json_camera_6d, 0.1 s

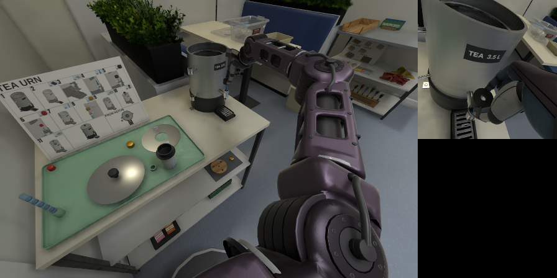R 83 -260 692, -31 65 70, -4 -74 67, 18, tips 12 18 105, 13 59 105, 5 38 53, -9 36 47, -18 35 43. Base. Head -37 48. Camera 528, 0 -67 -74
{"arm": {"position": [0.083, -0.260, 0.692], "rotation": [-0.950, -0.184, -0.253, -0.035, -0.742, 0.670], "gripper": 0.018, "thumb": [0.012, 0.018, 0.105], "index": [0.013, 0.059, 0.105], "middle": [0.005, 0.038, 0.053], "ring": [-0.009, 0.036, 0.047], "little": [-0.018, 0.035, 0.043]}, "base": [0.000, 0.000, 0.000], "head": [-0.649, 0.831]}

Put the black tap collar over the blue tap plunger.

{"arm": {"position": [0.083, -0.256, 0.697], "rotation": [-0.950, -0.183, -0.254, -0.036, -0.742, 0.670], "gripper": 0.003, "thumb": [0.014, 0.031, 0.102], "index": [0.014, 0.046, 0.102], "middle": [0.005, 0.037, 0.053], "ring": [-0.009, 0.036, 0.047], "little": [-0.018, 0.034, 0.043]}, "base": [0.000, 0.000, 0.000], "head": [-0.647, 0.831]}
